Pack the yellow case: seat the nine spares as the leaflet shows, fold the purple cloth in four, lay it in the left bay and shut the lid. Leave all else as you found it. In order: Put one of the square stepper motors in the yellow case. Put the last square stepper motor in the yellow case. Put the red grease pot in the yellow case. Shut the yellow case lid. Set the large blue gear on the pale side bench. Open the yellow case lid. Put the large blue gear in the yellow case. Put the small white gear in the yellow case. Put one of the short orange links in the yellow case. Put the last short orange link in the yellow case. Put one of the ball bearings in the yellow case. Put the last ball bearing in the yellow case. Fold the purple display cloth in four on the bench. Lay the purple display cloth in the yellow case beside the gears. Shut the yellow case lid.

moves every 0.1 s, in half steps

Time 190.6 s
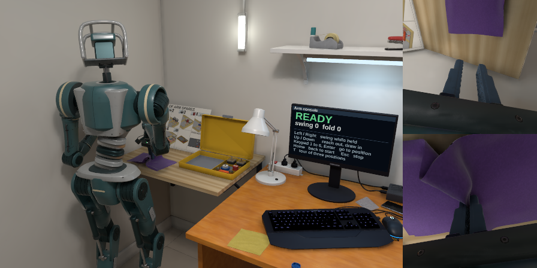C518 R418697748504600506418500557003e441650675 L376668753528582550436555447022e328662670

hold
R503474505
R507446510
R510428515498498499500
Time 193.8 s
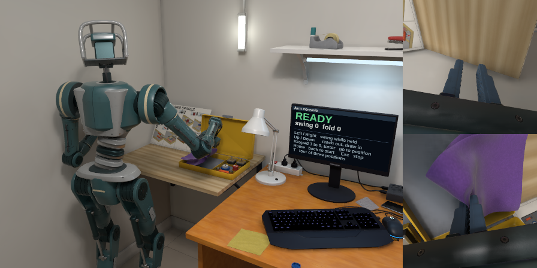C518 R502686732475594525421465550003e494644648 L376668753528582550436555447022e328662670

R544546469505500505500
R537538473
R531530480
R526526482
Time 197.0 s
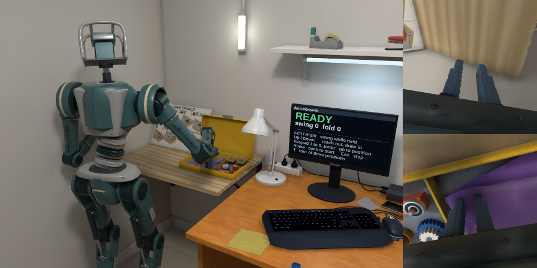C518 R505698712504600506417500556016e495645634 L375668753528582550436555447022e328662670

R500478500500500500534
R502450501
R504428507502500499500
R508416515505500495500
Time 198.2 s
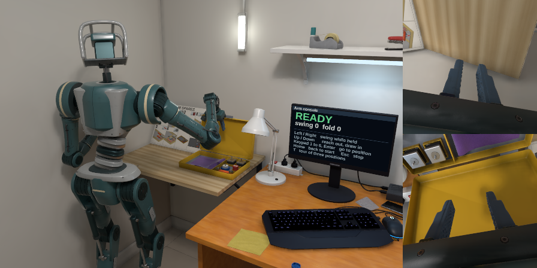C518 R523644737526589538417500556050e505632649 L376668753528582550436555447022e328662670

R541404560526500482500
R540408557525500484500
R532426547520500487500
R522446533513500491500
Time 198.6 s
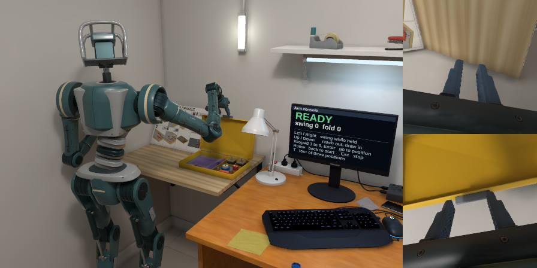C518 R531626748535578552417500556050e507626657 L375668753528582550436555447022e328662670

R512472518507500496500
hold
hold
R500500500
R500500500500500500535
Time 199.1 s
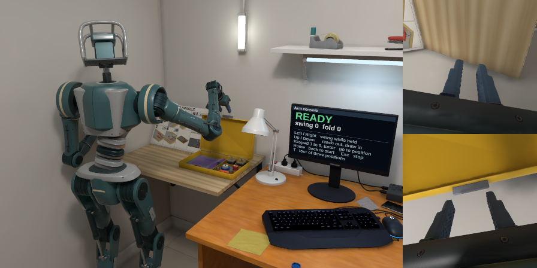C518 R531624750536577553417500556050e507625659 L376668753528582550436555447022e328662670

R503506505
R507514510
R508516515
R506516514
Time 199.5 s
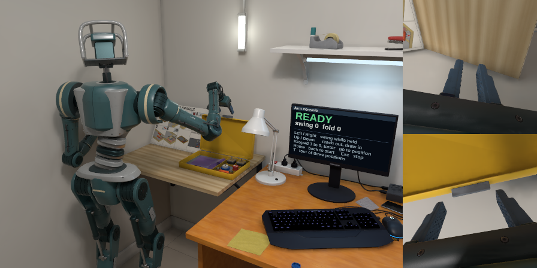C518 R533626751536577553417500556082e507625660 L376668753528582550436555447022e328662670

R506516514
R508516515
R511518513
R511520513
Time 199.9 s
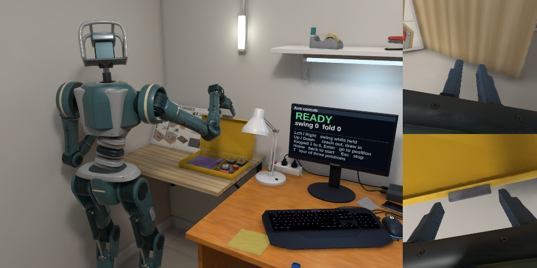C518 R535630755535577553417500556085e506626661 L375668753528582550436555447022e328662670

R508520515
R508518515
R506512508
hold
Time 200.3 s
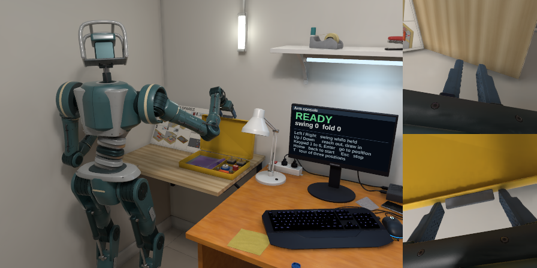C518 R536634757535577553417500556085e505626662 L376668753528582550436555447022e328662670

hold
hold
R500500500500500500480
hold
hold
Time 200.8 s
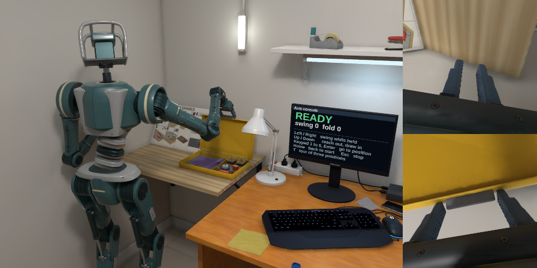C518 R536634757535577553417500556076e505626662 L376668753528582550436555447022e328662670

hold
hold
hold
R497498495501500498500
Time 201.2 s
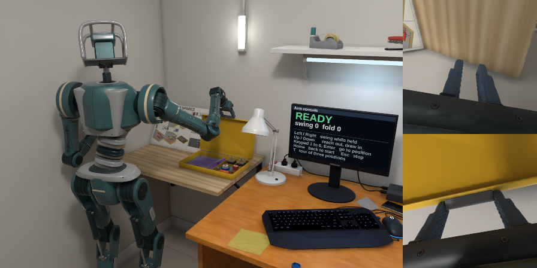C518 R536634757535577554417500556070e505626662 L375668753528582550436555447022e328662670

R486496477503500497500
R469494454505500495500
R457498434508500494500
R451504424509500492500
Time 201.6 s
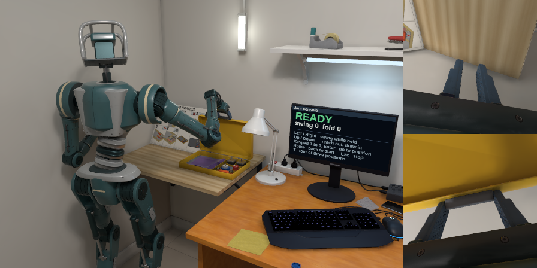C518 R529633746539571559417500556070e506631652 L376668753528582550436555447022e328662670

R450512421508500494500
R450520421508500494500
R451528424508500494500
R452534426508500494500
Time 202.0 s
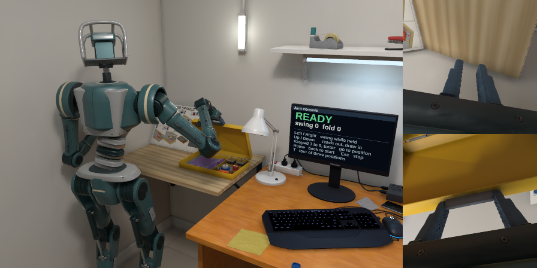C518 R518637729543564564417500556070e504636631 L375668753528582550436555447022e328662670

R454542429505500495500
R455550431502500499500
R458556434500500500500
R460562437
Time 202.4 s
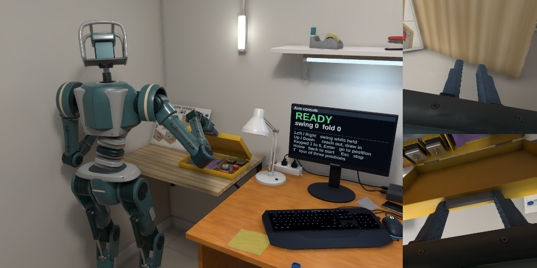C518 R509648714544561565417500556070e496640610 L376668753528582550436555447022e328662670

R465568442499500502500
R468572445
R471578450
R474584453496500505505
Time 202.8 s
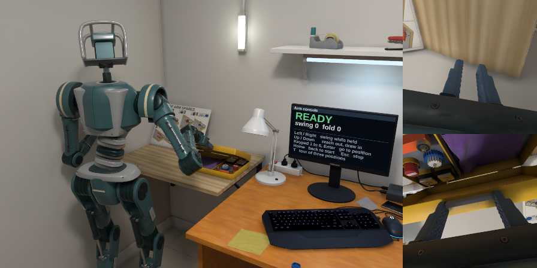C518 R502665703544562565417500555070e483641594 L375668753528582550436555447022e328662670

R478588460491500508500e464494465
R482586468487502509500e480496482
R490572478487502509500e491500495
R496554486490502507500e494504500
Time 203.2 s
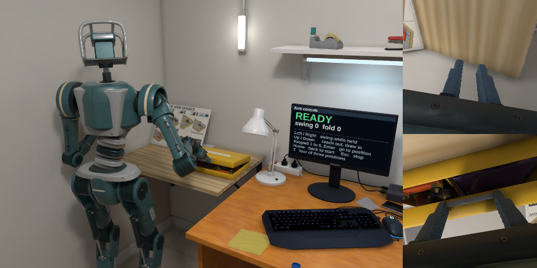C518 R498681697540568561417500555070e477640589 L375668753528582550436555447022e328662669

R499542489492502506500e495508503
R500540492493502504500e496508505
R502538492493502504500
R502532494493502504500
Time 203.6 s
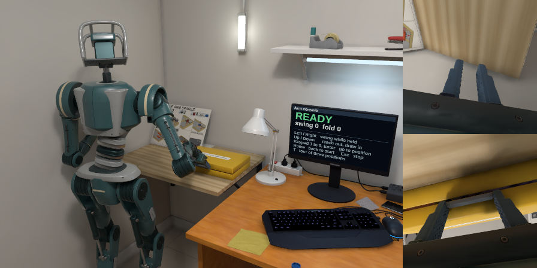C518 R498689696538572558416499555070e476641589 L375668753528582550436555447022e328662670

R503520497
R503510497
hold
hold
R503510497498502501515 L500500500500500500540
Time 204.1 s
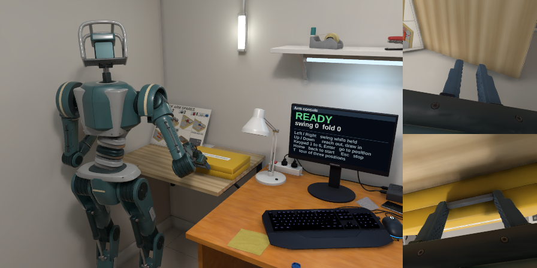C518 R498690696538572558416500555070e476641590 L375668753528582550436555447022e328662670

L500500500500500500540
L502500501500500500540
L500498500500500500540
L500500500500500500540
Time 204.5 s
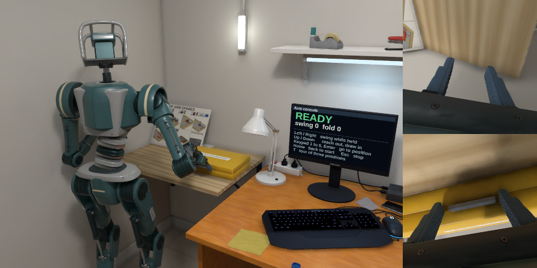C518 R498691695538573557417500556085e476642590 L375668753528582550436555447053e328662670

L500500500500500500536
hold
hold
hold
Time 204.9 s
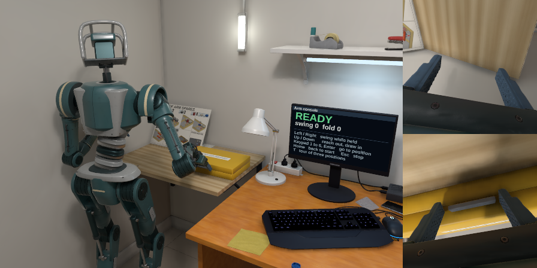C518 R498691696538573557417500556085e476642590 L375668753528582550436555447085e328662670

hold
R499496498
R491480489
R484460483498500501500
